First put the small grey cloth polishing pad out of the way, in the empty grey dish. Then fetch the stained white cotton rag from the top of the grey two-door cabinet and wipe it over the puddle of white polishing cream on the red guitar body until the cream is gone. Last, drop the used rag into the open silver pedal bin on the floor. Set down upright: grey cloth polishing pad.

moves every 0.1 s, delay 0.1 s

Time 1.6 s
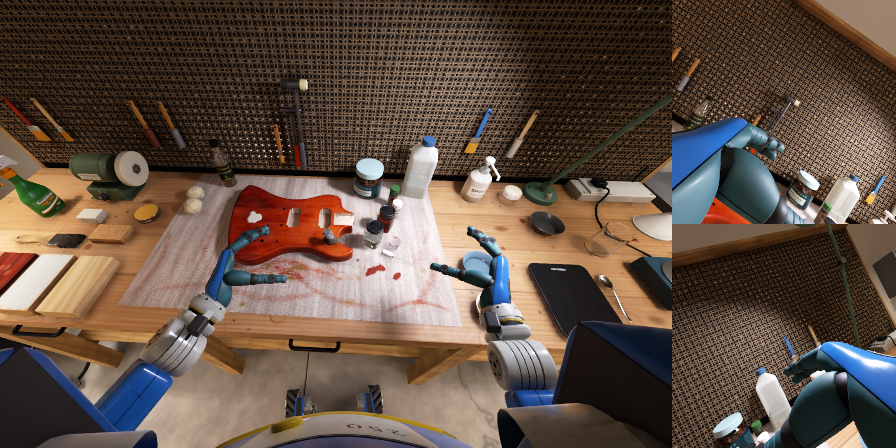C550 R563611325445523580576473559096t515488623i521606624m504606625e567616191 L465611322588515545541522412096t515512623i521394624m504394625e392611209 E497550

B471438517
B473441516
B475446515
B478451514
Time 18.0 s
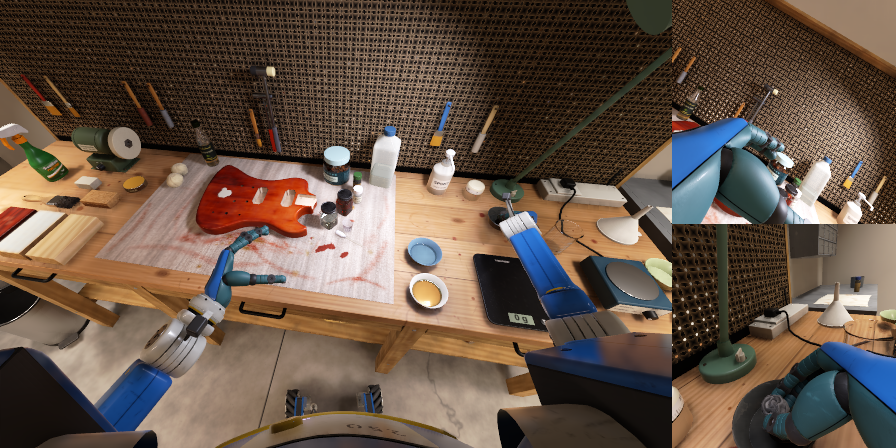C550 R643659390497570572600500505014t515531625i521560626m505560625e601607275 L465611322588515545541522412096t515512623i521394624m504394625e394611206 E497550

Rt500492500i500510500m500510500
Rt500491499i500511499m500511499
Rt501493499m500508500
Rm500503500
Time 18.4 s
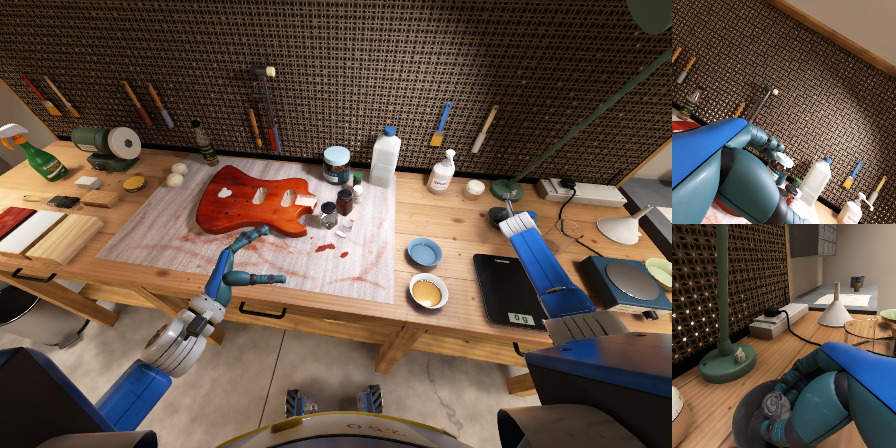C550 R643659391497570572600500504032t515523625i521570625m504571625e601607276 L465611322588515545541522412096t515512623i521394624m504394625e394611206 E497550

Rt500499500i500501500
hold
hold
hold
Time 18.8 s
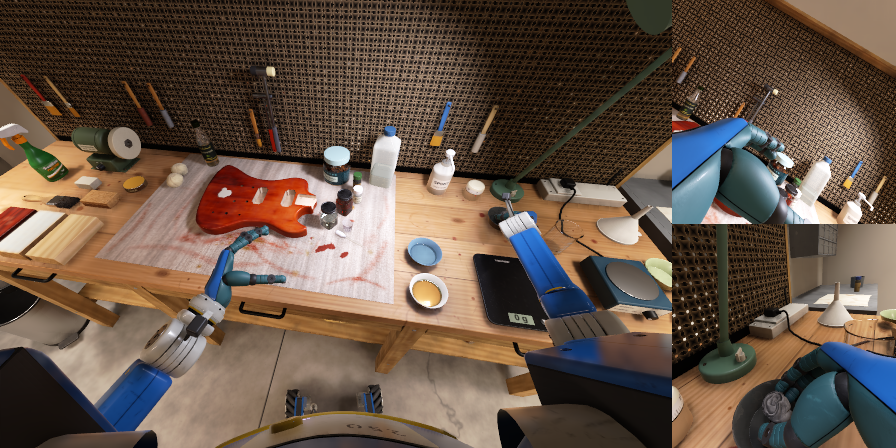C550 R643659391497570572600500505036t515521624i521572625m504572625e601607276 L465611322588515545541522412096t515512623i521394624m504394625e394611206 E497550

R500492497t500488500i500512500m500512500
R500486494t500476500i500524500m500523500
R500474490t501474500i500527500m500524501
R500466486m500521500
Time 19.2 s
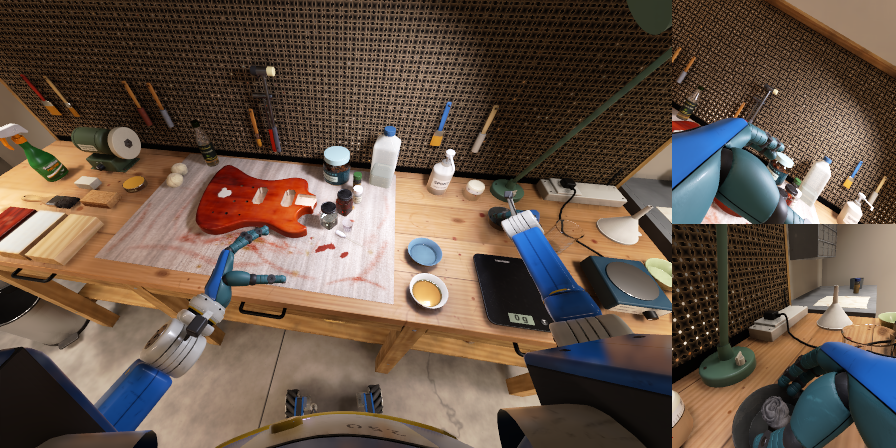C550 R643656389497570572600500504068t515505625i521590626m504588626e602607274 L465611322588515545541522412096t515512623i521394624m504394625e394611206 E497550

R501459482t500489499
R502460476i500504499e521493473
R504463469499503499500e521493469
R507467462498505498500e519493467
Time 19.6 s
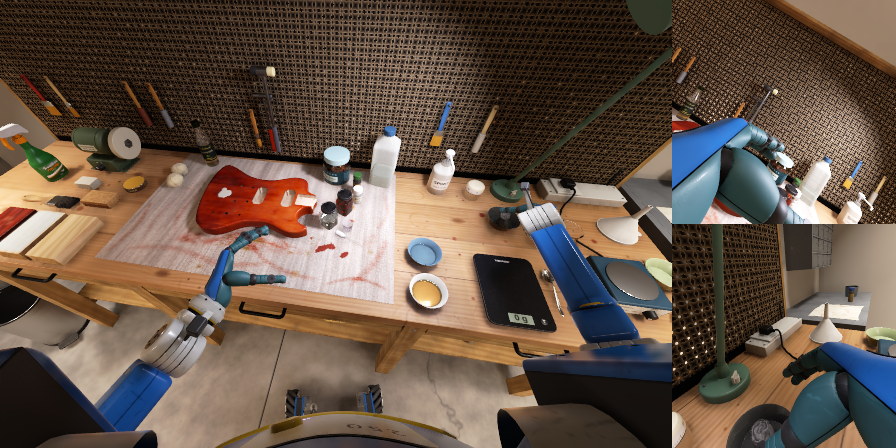C550 R644642382497570572600500504096t515490624i521603625m504604626e608606265 L465611322588515545541522412096t515512623i521394624m504394625e394611206 E497550

R509472455498507498500e516495464
R510475451498507498500e514495461
R510478449497508498500e513494461
R510479449497508497500
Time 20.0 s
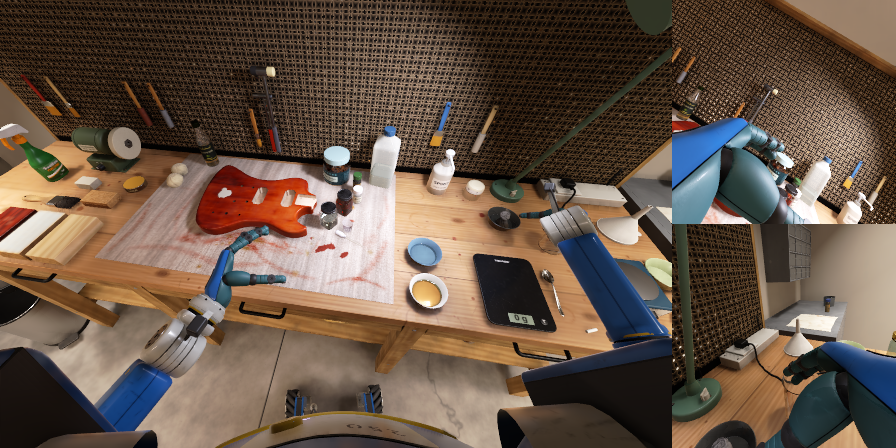C550 R648631365506572570600497495096t515490624i521604625m504604626e615604251 L465611322588515545541522412096t515512623i521394624m504394625e394611206 E497550

R510480453497507497500
R509483458498506498500
R507486469498504499500e505493477
R504491479499503499500e504494485
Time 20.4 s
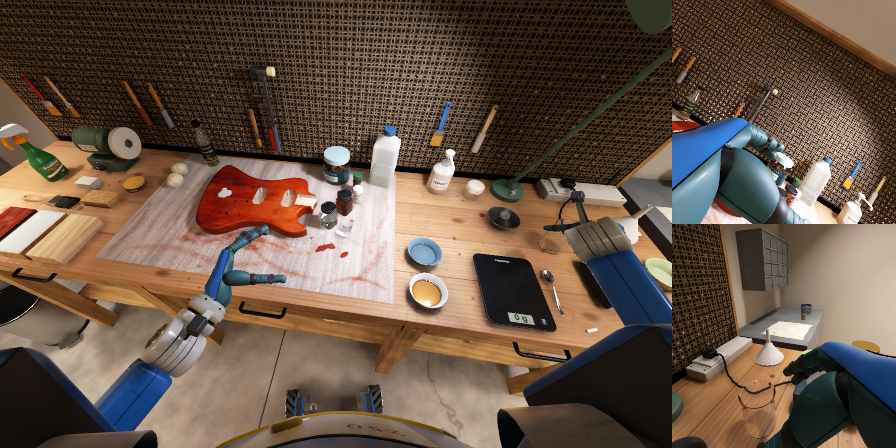C550 R652625348514574566599494486096t515490624i521604625m504604626e618602238 L465611322588515545541522412096t515512623i521394624m504394625e394611206 E497550

R502494490
hold
hold
hold
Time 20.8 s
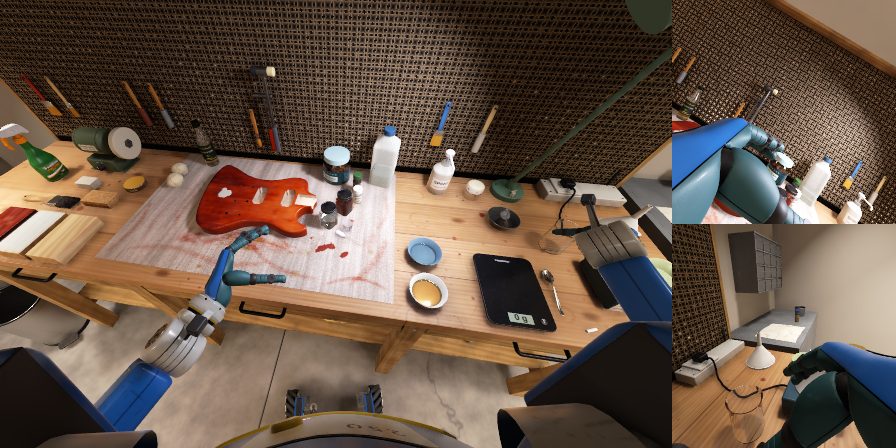C550 R653623344516574565599493485096t515490624i521604625m504604626e619600233 L465611322588515545541522412096t515512623i521394624m504394625e394611206 E497550

hold
E498499
E481494
E452484
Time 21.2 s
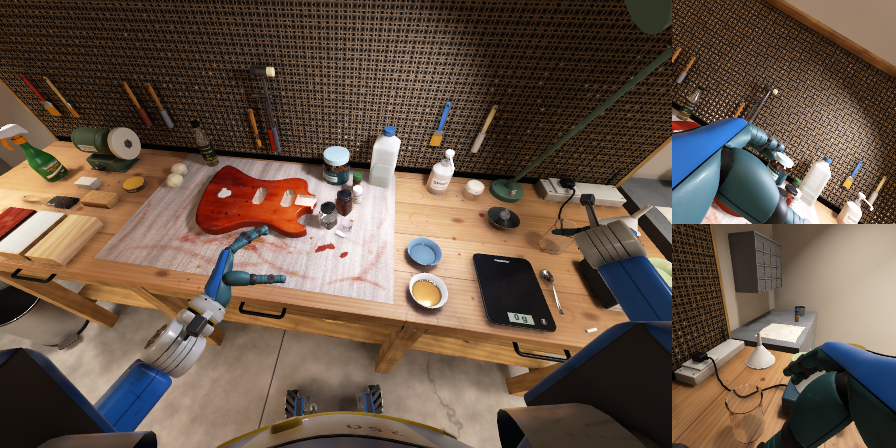C550 R652623345515574565599493485096t515490624i521604625m504604626e619600234 L465611322588515545542522412096t515512623i521394624m504394625e394611206 E497550

E423474
E408469
E415471
E442480
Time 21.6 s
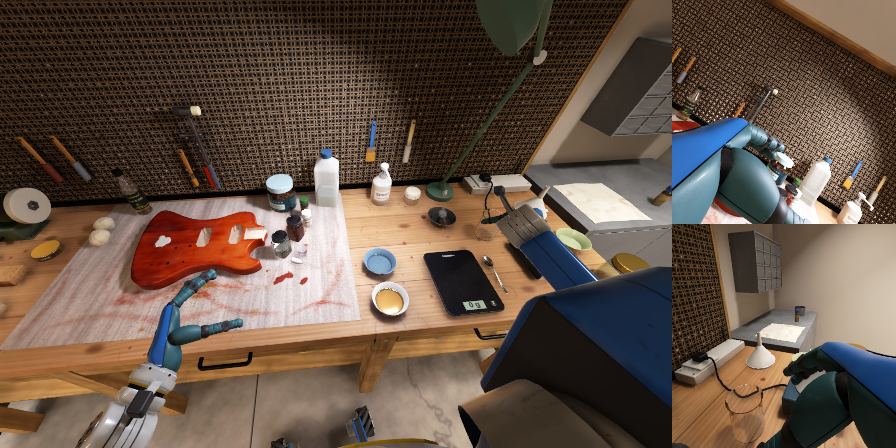C544 R613625383496574567599493514096t515490624i521604625m504604626e613602267 L440613307571515569565522428096t515512623i521394624m504394625e406613175 E480544

hold
hold
hold
hold
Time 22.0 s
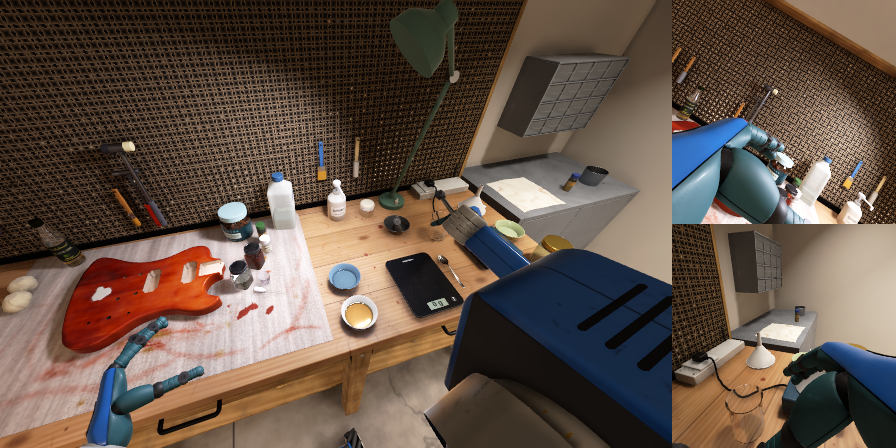C541 R589626398486574566595493529096t515490624i521604625m504604626e606603284 L429614297560515579576522438096t515512623i521394624m504394625e415614162 E471541

hold
hold
hold
B499496500
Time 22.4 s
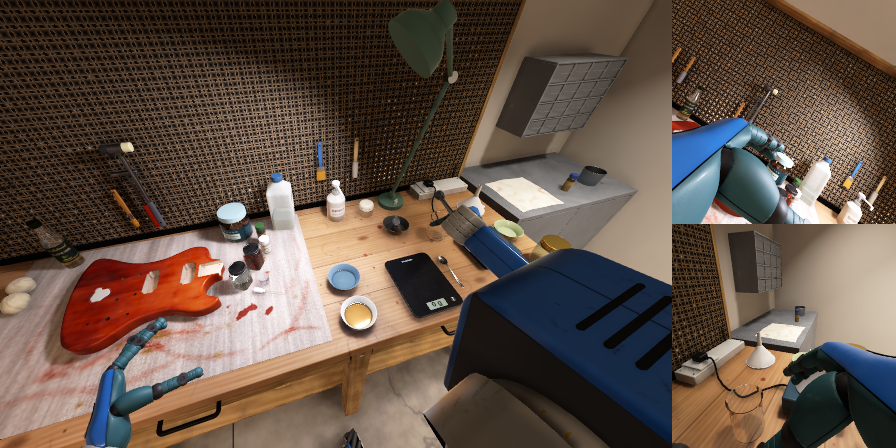C541 R588626398485574566595493529096t515490624i521604625m504604626e606603284 L429614296560515579576522438096t515512623i521394624m504394625e415614161 E471541

B498490500
B497482500
B496475500
B495468500
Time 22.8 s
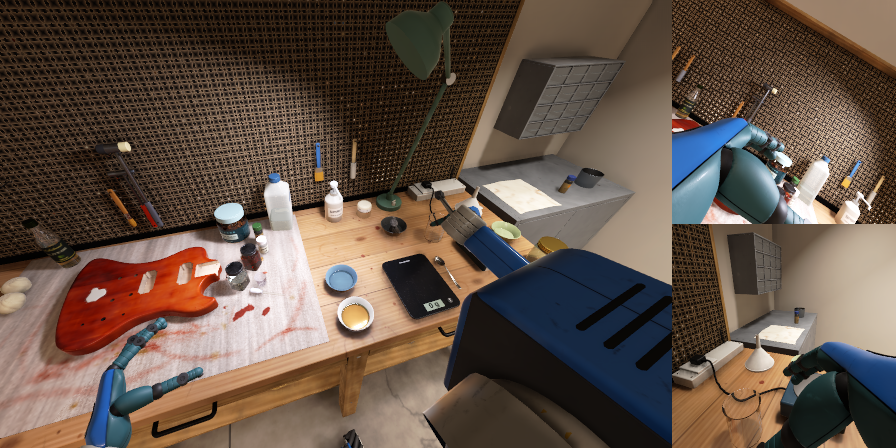C541 R589625399486574566595492529096t515490624i521604625m504604626e607603285 L430614297560514579576522438096t515512623i521394624m504394625e417614162 E471541

B494462501
B492456501
B491450500
B490445500
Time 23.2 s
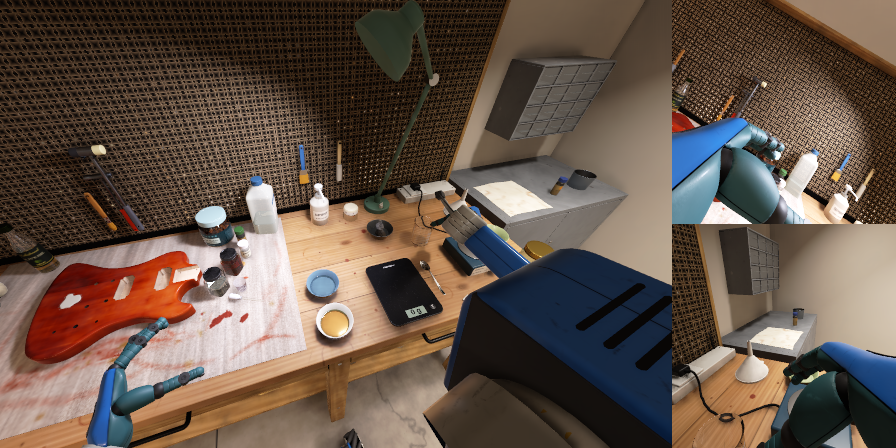C541 R589626399486574566595493529096t515490624i521604625m504604626e605603283 L430614297560515579576522438096t515512623i521394624m504394625e414615161 E471541

B490440501
B489435501
B488432500
B488429500
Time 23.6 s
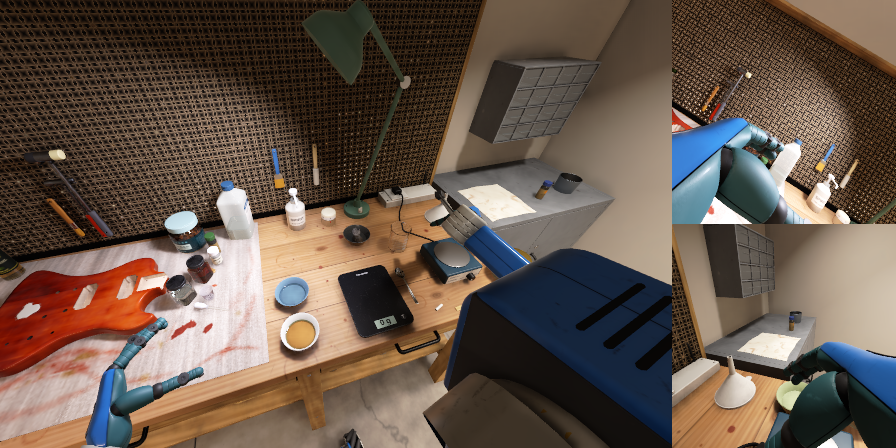C541 R589626399486574566595493529096t515490624i521604625m504604626e604603283 L429614297560515579576522438096t515512623i521394624m504394625e413615161 E471541

B487427501
B487425501
B487426500
B487425500
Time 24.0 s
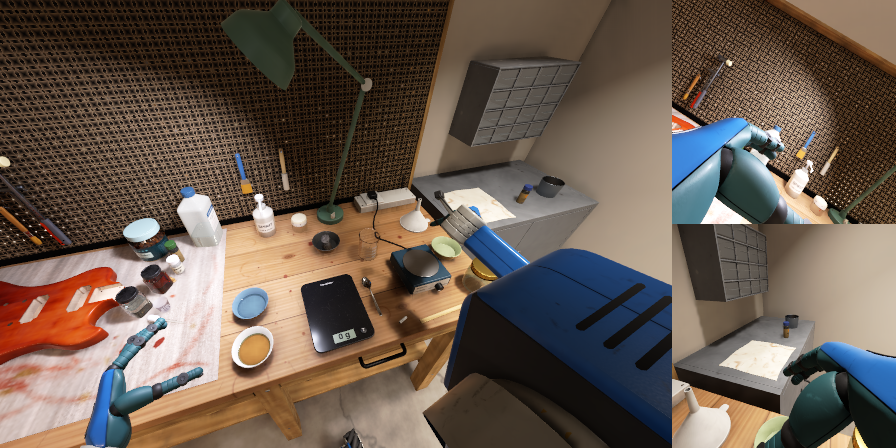C541 R588626398486574566595493529096t515490624i521604625m504604626e603603283 L429614296560515579576522438096t515512623i521394624m504394625e412614160 E471541

B487426501
B488428501
B488429500
B489434500
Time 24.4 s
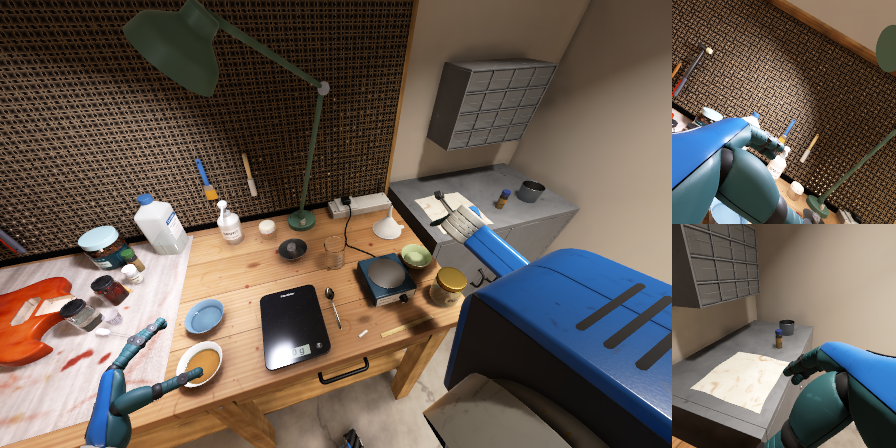C541 R588626398485574566595493529096t515490624i521604625m504604626e602603283 L429614296560515579576522438096t515512623i521394624m504394625e412614160 E471541

R498498498 B489437501
B490441501
B490446500
B491451500
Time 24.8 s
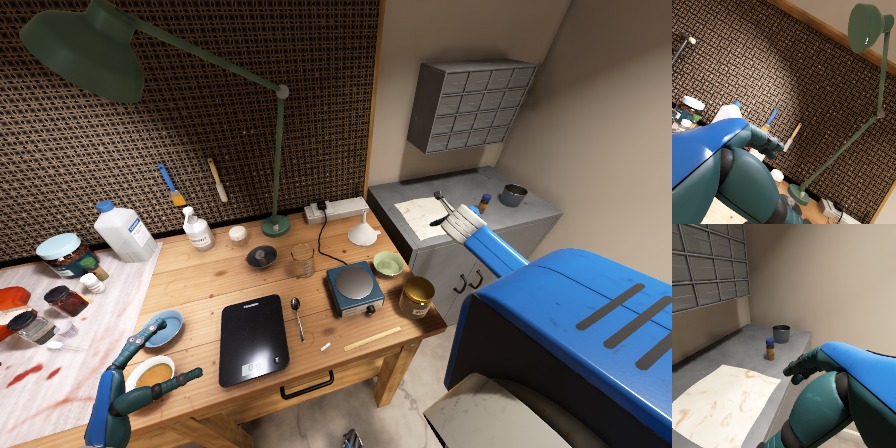C541 R588627398485574566595493529096t515490624i521604625m504604626e602603282 L428614296560515579576522438096t515512623i521394624m504394625e412614160 E471541

B493458500
B494464500
B495470500
B496477501
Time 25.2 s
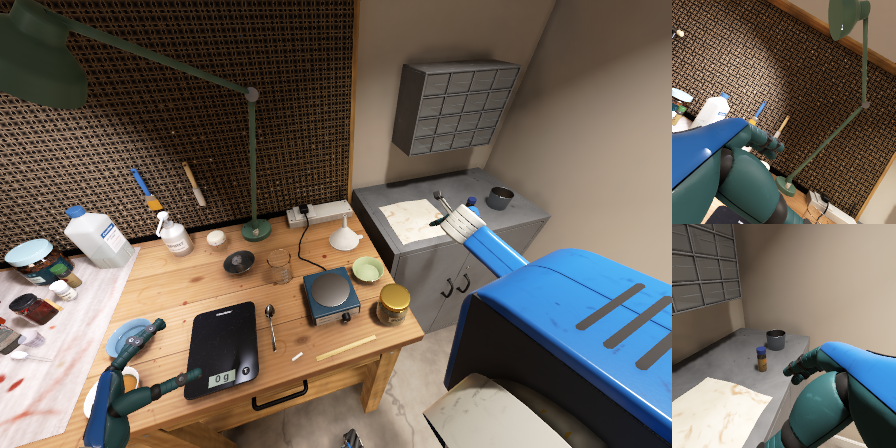C541 R587627398485574566595493529096t515490624i521604625m504604626e603603283 L428614296560515579576522438096t515512623i521394624m504394625e412614160 E471541

B498485500
B499492500
hold
hold
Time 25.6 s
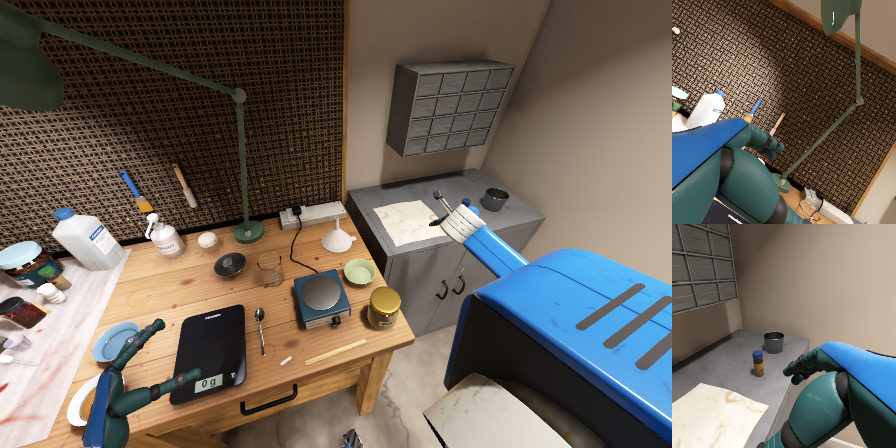C541 R587627398485574566595493529096t515490624i521604625m504604626e604603283 L428614296560515579576522438096t515512623i521394624m504394625e414614160 E471541

hold
hold
hold
hold
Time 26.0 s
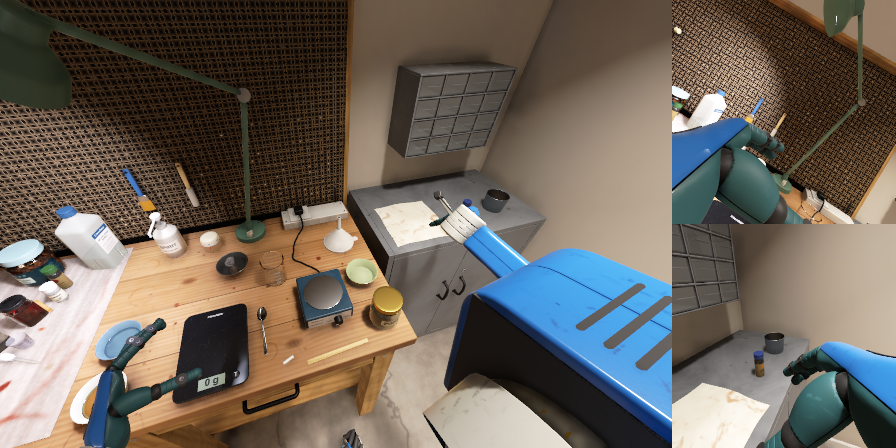C541 R588626398486574566595493529096t515490624i521604625m504604626e607603284 L429614296560515579576522438096t515512623i521394624m504394625e416614161 E471541

hold
hold
hold
R499499499
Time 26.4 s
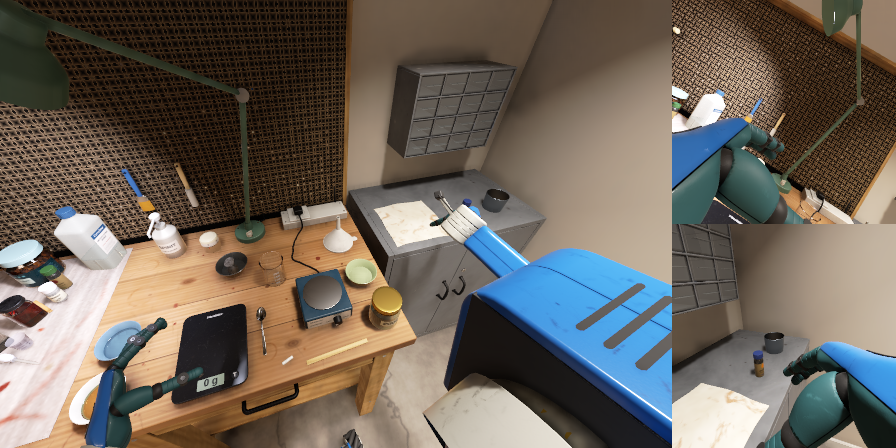C541 R588626398485574566595493529096t515490624i521604625m504604626e606603284 L429614296560515579576522438096t515512623i521394624m504394625e415614161 E471541

R499503502
R498509507
R497521516500501500500
R497531524
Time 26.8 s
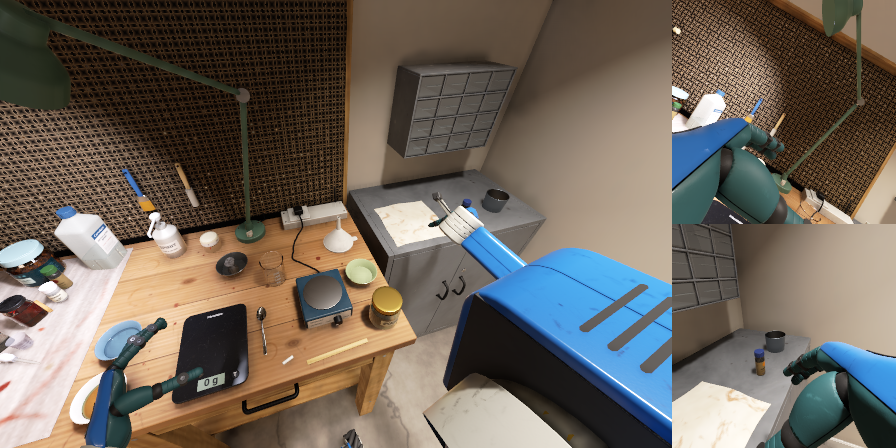C541 R588629400486574566595493529096t515490624i521604625m504604626e605604285 L429614296560515579576522438096t515512623i521394624m504394625e415614162 E471541

R495540531500501500500e476512523
R495543533500501500500e473511526
R495544534e469511529
R495543532500501500500e467510529
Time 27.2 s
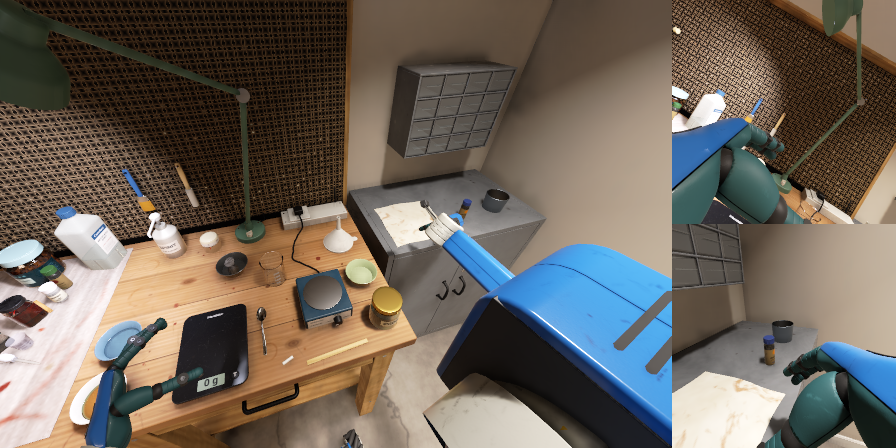C541 R587645412486574566596493528096t515490624i521604625m504604626e597608293 L429614296560515579576522438096t515512623i521394624m504394625e416614161 E471541

R496535527e470507526
R496528520501501499500e475504521
R498522512
R499517508
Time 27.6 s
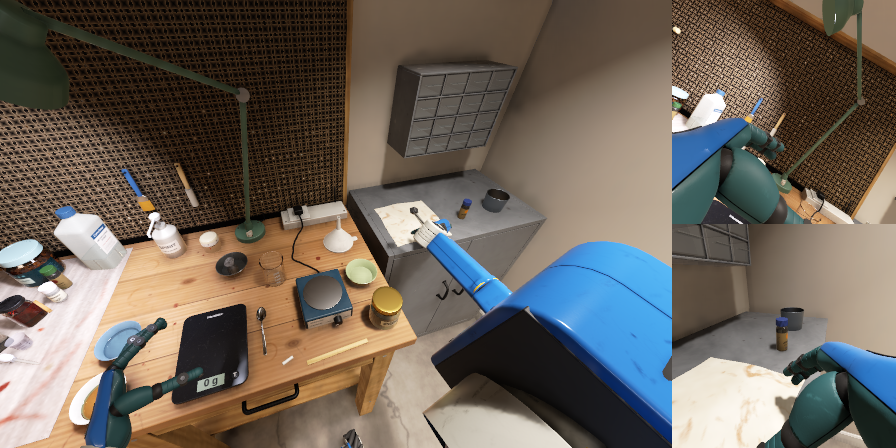C541 R585659423488574566596492527096t515490624i521604625m504604626e585611303 L429614296560515579576522438096t515512623i521394624m504394625e416614161 E471541

R499516505
R499516504
R499515502
R499512501
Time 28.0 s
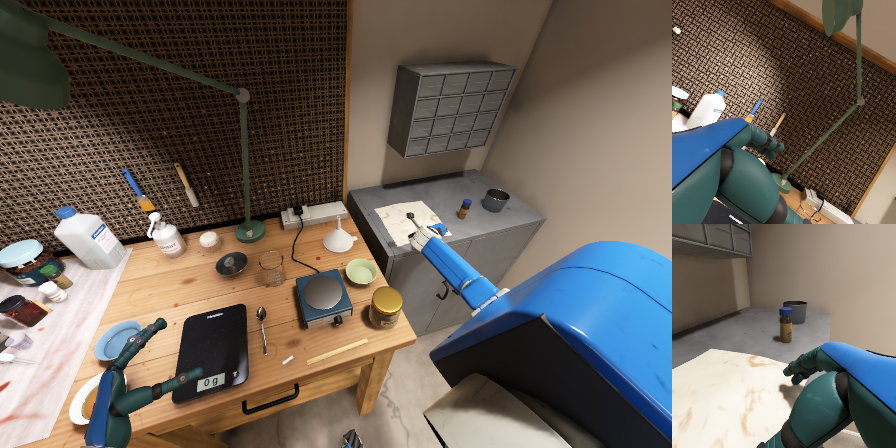C541 R585666425488574566596492527096t515490624i521604625m504604626e580612307 L429614296560515579576522438096t515512623i521394624m504394625e416614161 E471541

R499507500
hold
hold
hold
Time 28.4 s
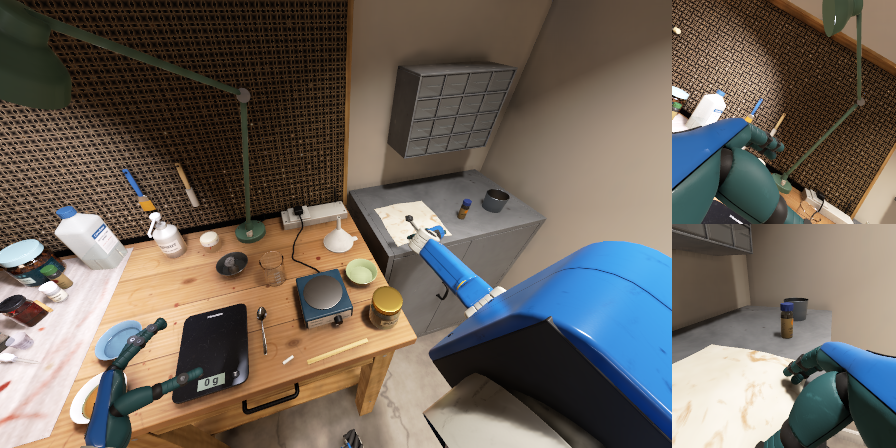C541 R585668426488574566596492527096t517490624i521604625m504604626e577612308 L429614296560515579576522438096t515512623i521394624m504394625e416614162 E471541

hold
Rt498507501i500492501m500496500
R501502499
Rm500495500
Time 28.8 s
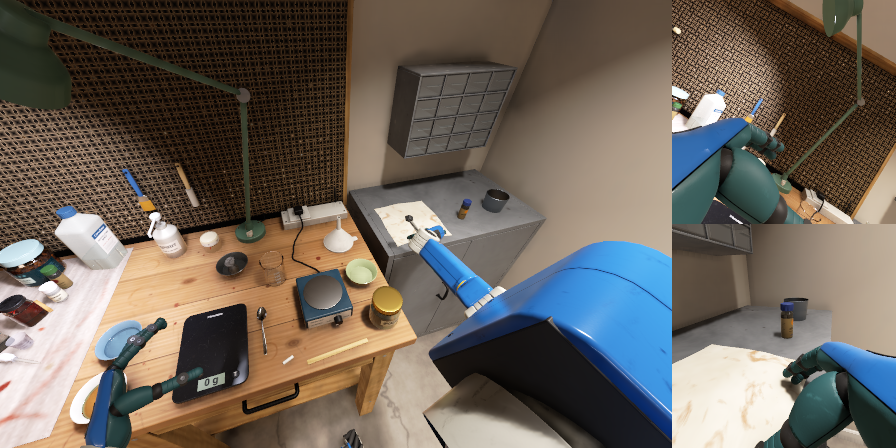C541 R585668426488574566596492527094t517492624i521599625m505603625e577612308 L429614297560515579576522438096t515512623i521394624m504394625e416614162 E471541

Rt498505500i500496500m499495500
Rt498505500i500496500m499495500
R501502499500501499500i500496500m499495500
Rt498505500i500496500m499494500
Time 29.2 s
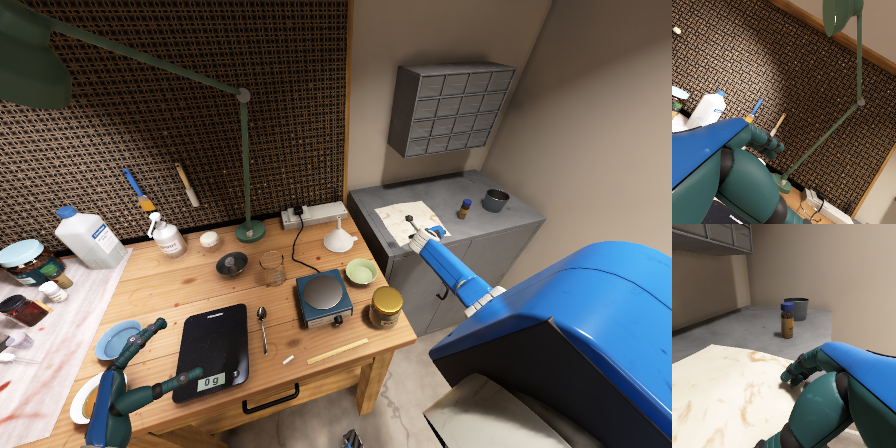C541 R585668426488574566596492527085t517497624i521593626m505600625e577612309 L429614297560515579576522438096t515512623i521394624m504394625e416614162 E471541

Rt498506500i500496500m499494500
R501502499500500499500i500496500m499494500
Rt497506500i500496500m499494501
R501502498500500498500t497506500i500496500m500494501
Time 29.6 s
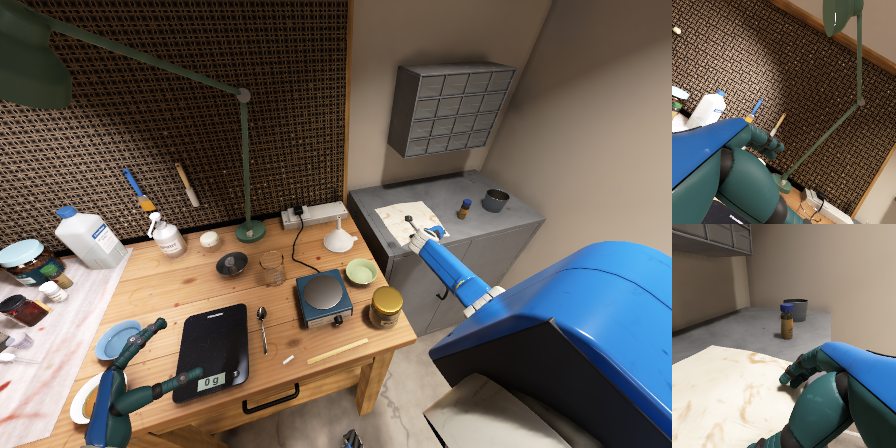C541 R585668426489573567596491526076t518501624i521588626m504596625e577612309 L429614297560515579576522438096t515512623i521394624m504394625e416614162 E471541

Rt497506500i500496500m500494500
Rt497506500i500496500
R501502499t497506500i500496500m500495500
R501502499500500498500t497506500i500496500m500495500
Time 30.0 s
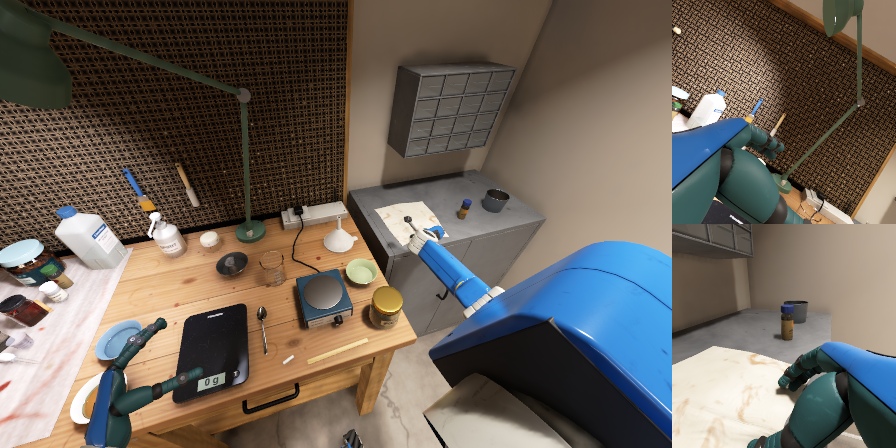C541 R585668426489573567596490526068t518504624i521583626m505590625e577613309 L429614297560515579576522438096t515512623i521394624m504394625e416614162 E471541

Rt497506500i500495500
Rt497506500i500495500m499495500
Rt497506500i500495500m499495500
R502501499t497506500i500495500
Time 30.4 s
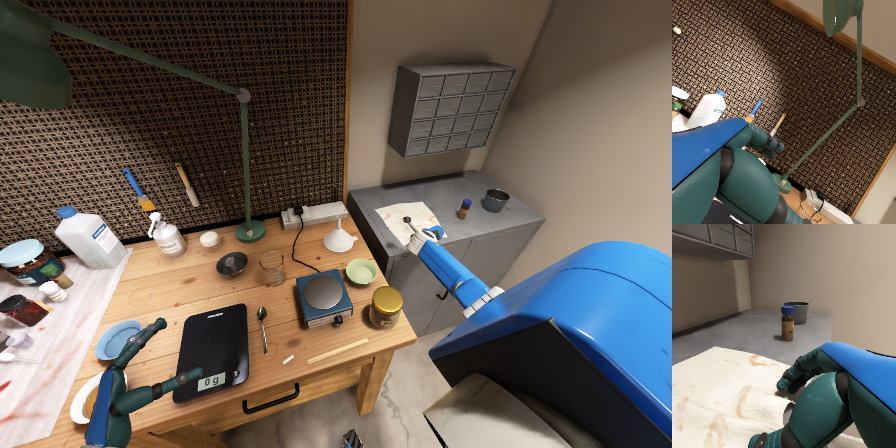C541 R585668426490573567596489527058t518508624i521578626m504586625e577613309 L429614297560515579576522438096t515512623i521394624m504394625e416614162 E471541

R502501498499501499500t497505500i500495500m500495500
Rt497505500i500494500m500495500
Rt497505500i500494500m500495500
R501500499i500494500m500495500
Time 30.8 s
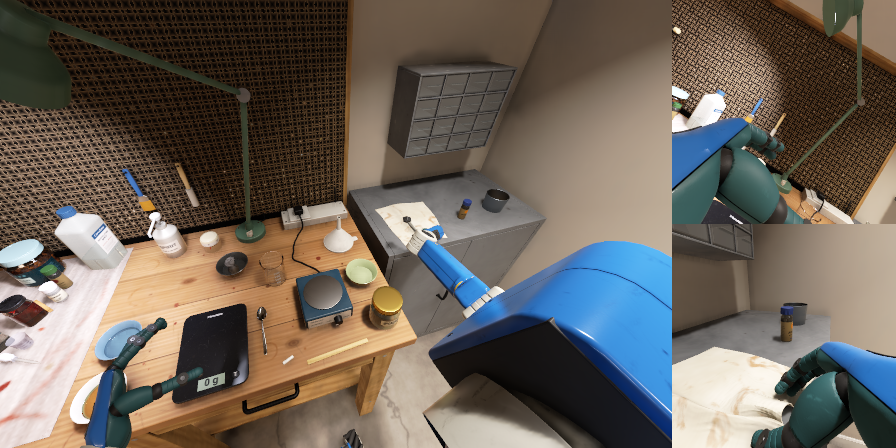C541 R585668426491574567596488526048t518513624i521571626m505582625e577613309 L429614296560515579576522438096t515512623i521394624m504394625e416614162 E471541

Rt497505500i500494500m500495500
R501500499t498505500i500494500m499495500
Rt498505500i500494500m499495500
R501499498t498505500i500494500m500495500
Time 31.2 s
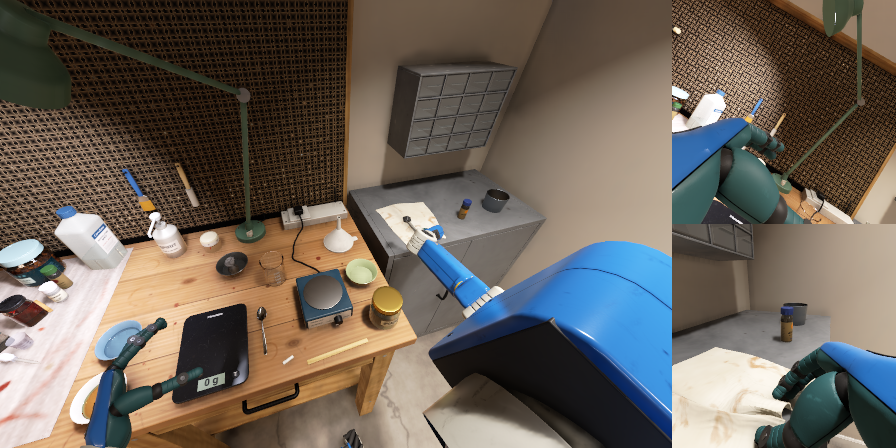C541 R585668426491574567596488526037t516518624i521564626m504577625e576613309 L429614296560515579576522438096t515512623i521394624m504394625e416614162 E471541

R501499498500500500500t499505500i500494500m500495500
Rt499505500i500494500m500495500
Rt500505500i500493500m500495500
R500498499t500505500i500493500m500494500
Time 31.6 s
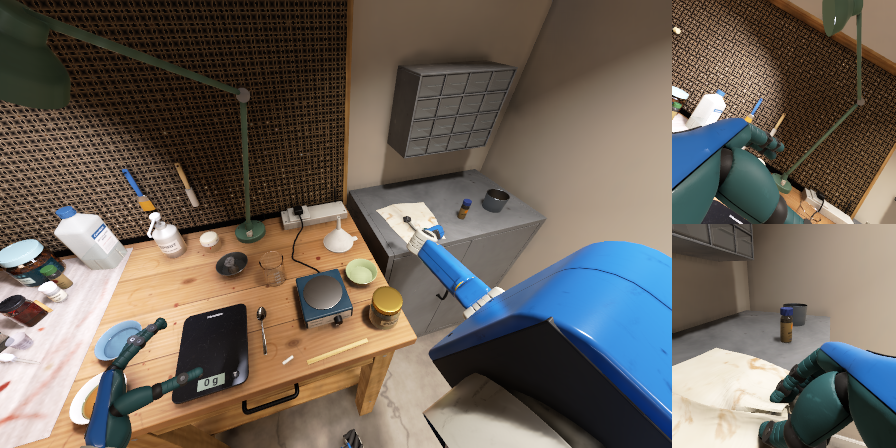C541 R585668426491574567596488526026t515523625i521557626m505573626e577613308 L429614296560515579576522438096t515512623i521394624m504394625e416614161 E471541

Rt500506500i500493499m500494500
R500498499t500506500i500493498m499494500
R500497499t500506500m499494500
Rt500506499m500494499
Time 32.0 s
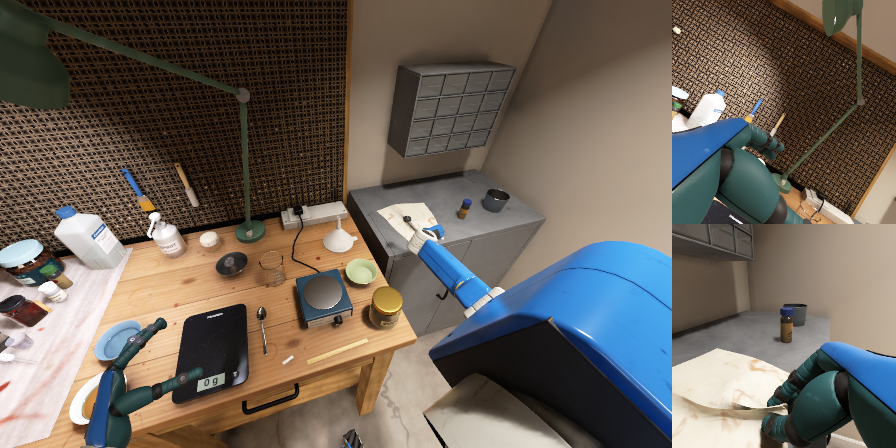C541 R585668426491574567596488526013t516530625i521548625m504567626e577613308 L429614296560515579576522438096t515512623i521394624m504394625e416614161 E471541

Rt499506500m500494500
Rt499506500m500494500
R500497499t500506500m500495500
Rt500508499m500494499
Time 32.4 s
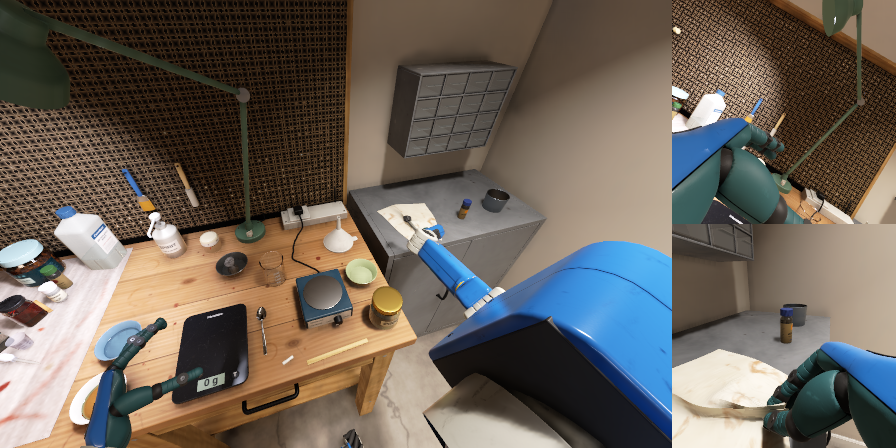C541 R585667426491574567596488526006t515533625i521549625m504560626e577613308 L429614296560515579576522438096t515512623i521394624m504394625e416614161 E471541

Rt500509499i499500500m500494499
Rt500504499m500494500
Rm500494500
Ri500497499m500494499
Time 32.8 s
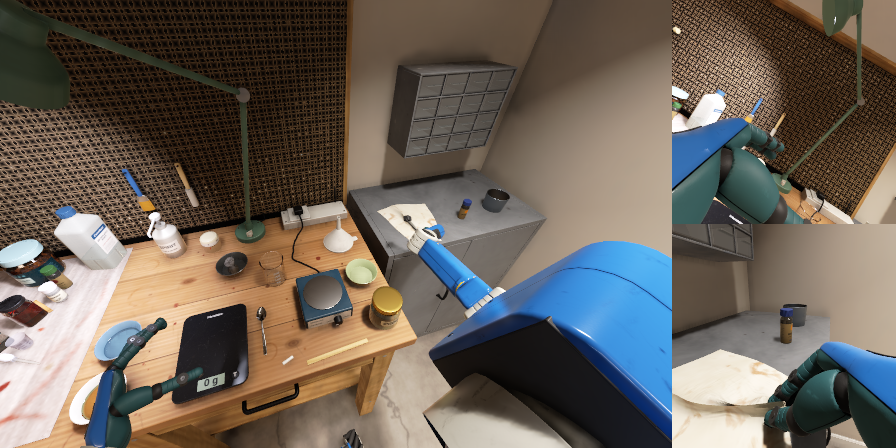C541 R585667426491574567596488526003t515536626i521552626m504555626e577613308 L429614296560515579576522438096t515512623i521394624m504394625e416614161 E471541

Rm500493499
Rt500509497i500494498m500497498
Rt501518494i499489496m501495497
Rt502527490i498483493m501493495
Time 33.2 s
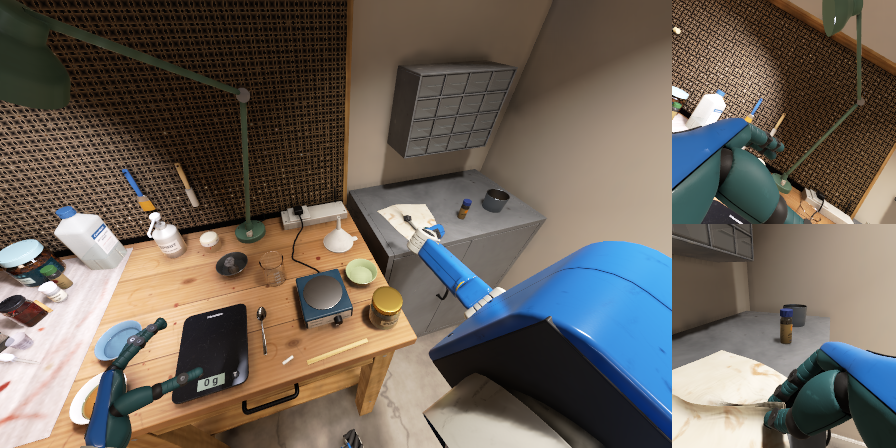C541 R585667426491574567596488526001t515535625i521551626m504552626e577613308 L429614296560515579576522438096t515512623i521394624m504394625e416614161 E471541

Rt501520493i498488495m501494497
Rm500494497
hold
Rt502521493i500489495
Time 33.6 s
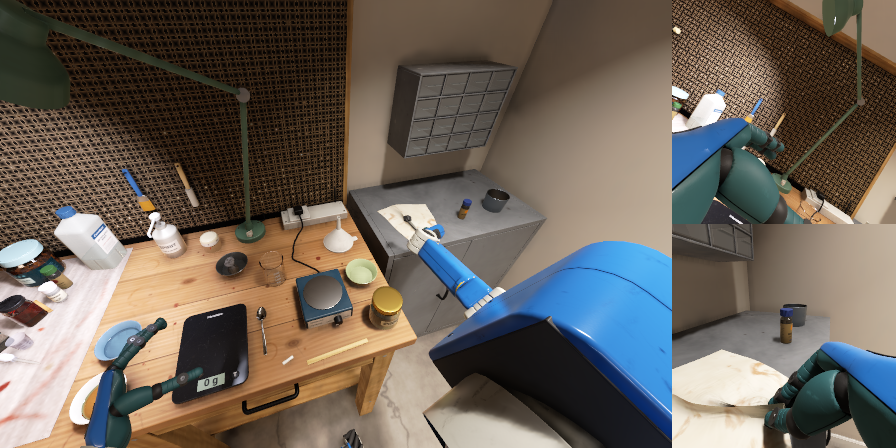C541 R585667426491574567596488526001t515535625i520550625m504552626e577613308 L429614296560515579576522438096t515512623i521394624m504394625e416614161 E471541

Rt502520493
R500494499
R500487499
R500472499
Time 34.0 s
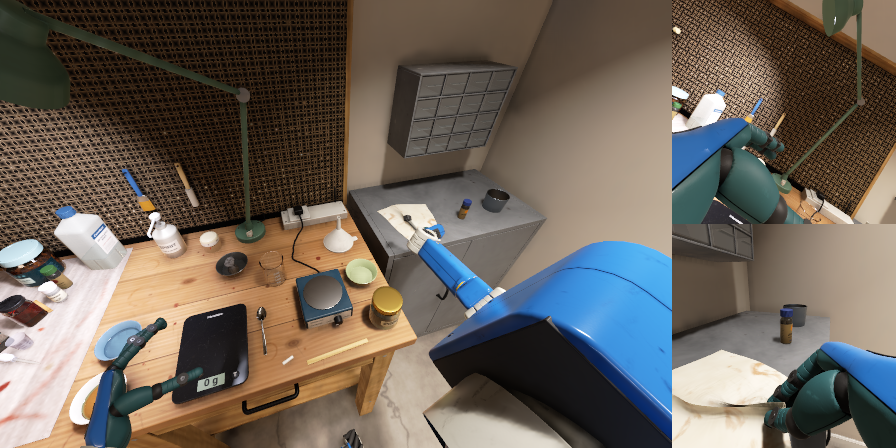C541 R585666426491574567596488526001t516535625i522551626m504552626e577613308 L429614296560515579576522438096t515512623i521394624m504394625e416614161 E471541

R500460498t501520493e518492496
R501449496t501521493e523489495
R502445492i498487495e525488493
R503442488501496502500t501522492i498486494e529487487
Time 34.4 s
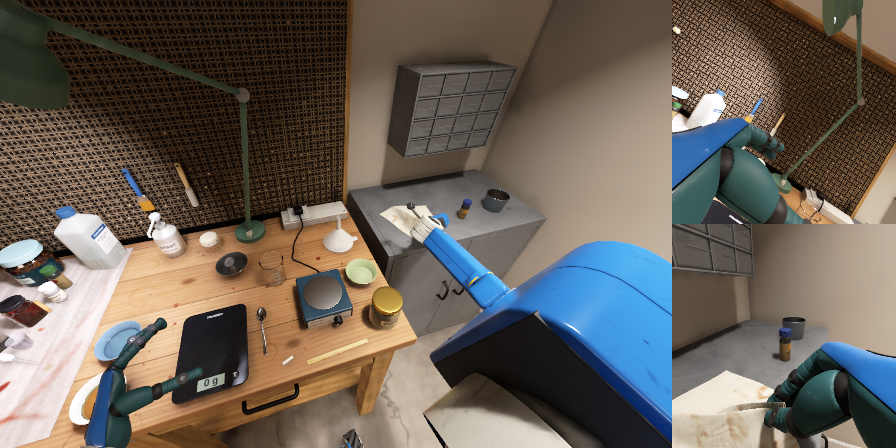C541 R585651425491574567596488526001t516536625i522551626m504552626e583610306 L429614296560515579576522438096t515512623i521394624m504394625e416614161 E471541

R505443484502493504500t502525490i498484493m501492496e534485482
R507444481503492505500t502528489i498482492m501491496e536482479
R507444480503492505500t503530487i498481491m501490495e534481479
R507445479503492504500t504533485i500478489m501489494e532479480
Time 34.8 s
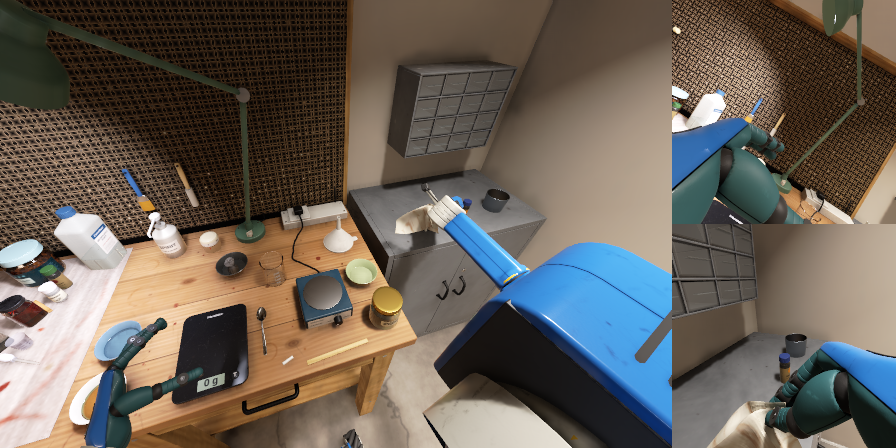C541 R587630419482571568594492533001t515536625i519551626m504552626e596605299 L429614296560515579576522438096t515512623i521394624m504394625e416614161 E471541

R506445479503492504500t504534484i499477489e530478480
R506445479503492504500t504535484e527477481
R506444479503492504500t504535483e524476482
R507445479502492504500i497477488m499488493e522477482
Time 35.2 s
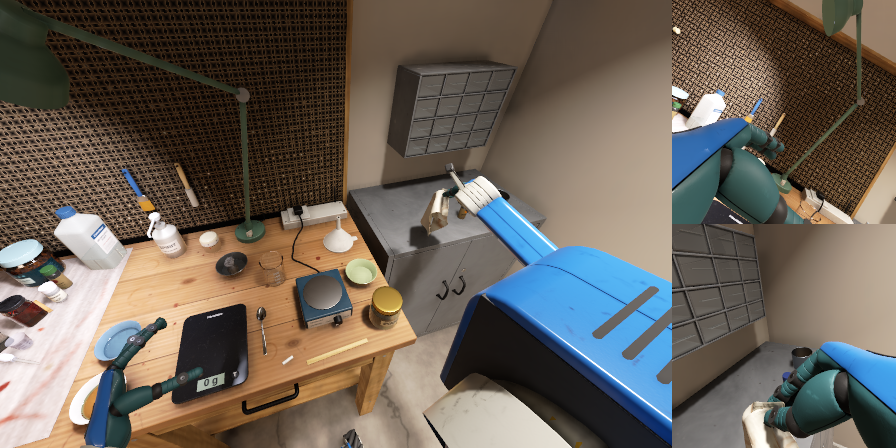C541 R589609412471568568590495543001t516536625i521551626m506552626e607596292 L429614296560515579576522438096t515512623i521394624m504394625e415614161 E471541

R507446479502492505500e519479483
R507449480503493504500t503536483e516481485
R506453482503494504500m503489494
R504464486502495503500
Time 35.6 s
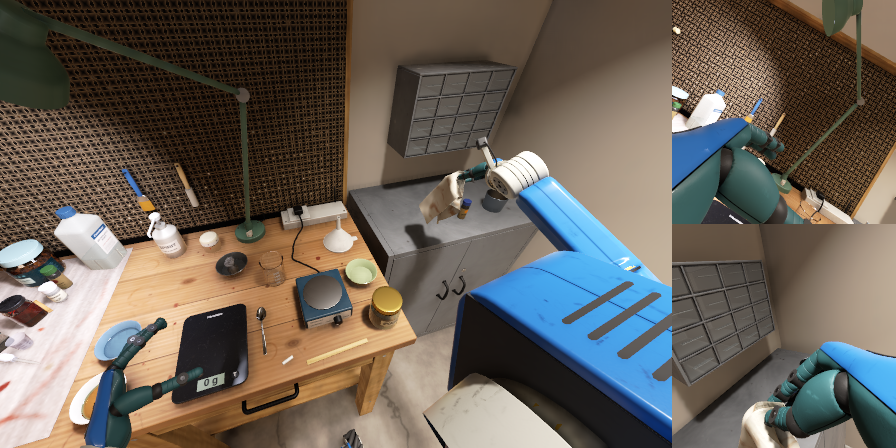C541 R591589404461563567586498551000t516536625i522551626m502551625e615588285 L429614296560515579576522438096t515512623i521394624m504394625e415614161 E471541

R502476491
R501488495t503536483
R500495498500499500500
R499498499
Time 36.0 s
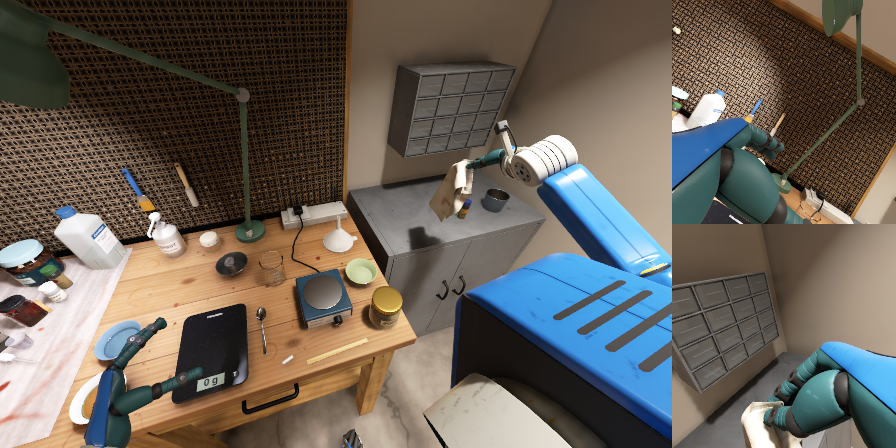C541 R592581401457562566584500555000t517536625i522551626m507552625e617585283 L429613296560515579576522438096t515512623i521394624m504394625e415614161 E471541

hold
hold
hold
hold
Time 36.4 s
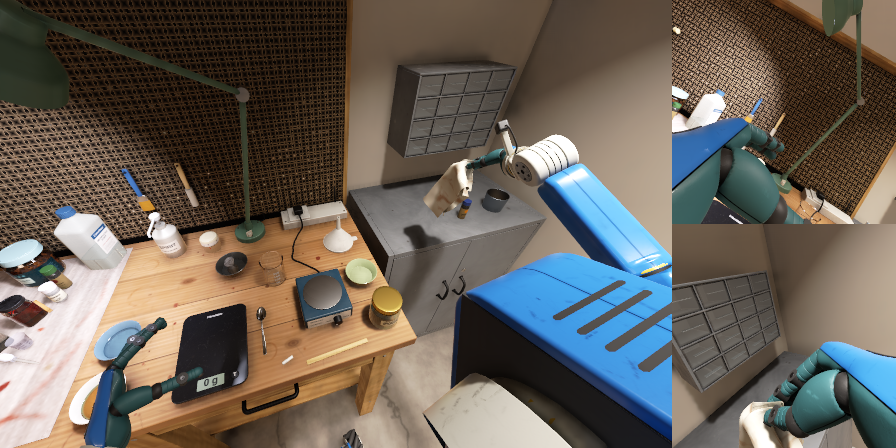C541 R592581401457562566583500555000t517536625i522551626m507551625e617584283 L429613296560515579576522438096t515512623i521394624m504394625e415614161 E471541

hold
hold
B500501500
B500503500
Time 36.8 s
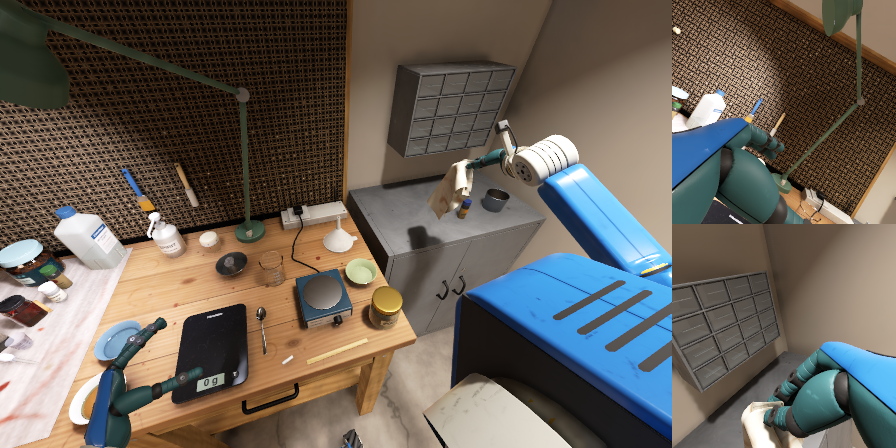C541 R592581401457562566583500555000t517536625i522551626m507551625e617585283 L429613296560515579576522438096t515512623i521394624m504394625e415614161 E471541

B501507500
B501512499
B502516499
B502519499
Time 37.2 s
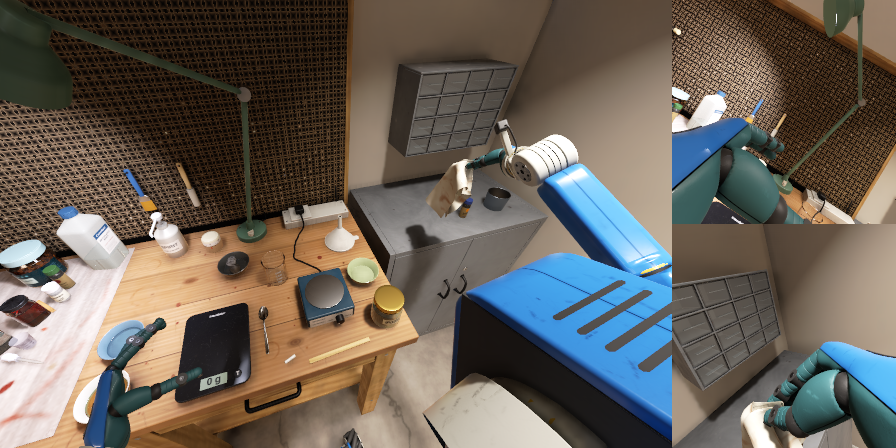C541 R591581401457562565583500555000t517536625i522551626m507551625e616584283 L428613296560515579576522438096t515512623i521394624m504394625e414614161 E471541

B503523499
B503527499
B503530499
B503533499
